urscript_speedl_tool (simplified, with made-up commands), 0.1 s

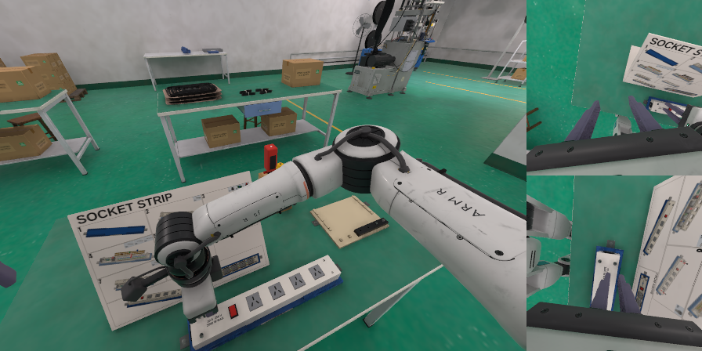R -123 505 171, 0 100 1, -40 -1 92, 19. L -398 283 104, 0 100 0, 72 0 70, 67. Base. Camera 1391, 0 61 79, 100 0 0

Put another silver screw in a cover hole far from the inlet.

right: speedl(in_tool([-0.224, 0.013, 0.002, 0.00, 0.00, 0.00]), a=5)
right: rq_move(202)
left: speedl(in_tool([0.000, 0.000, 0.000, 0.00, 0.00, 0.00]), a=5)
left: rq_move(121)
set_base([0.000, 0.000, 0.00])
